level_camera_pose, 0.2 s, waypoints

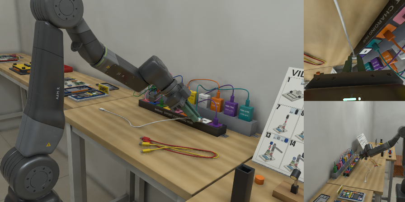R 165 323 880, 69 73 -4, 29 -23 93, 15. Base. Camera 385, 1 29 96, 100 -4 0
R541581470569573496529477593015 B500500500

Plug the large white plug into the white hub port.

R542579471566575502543460581000
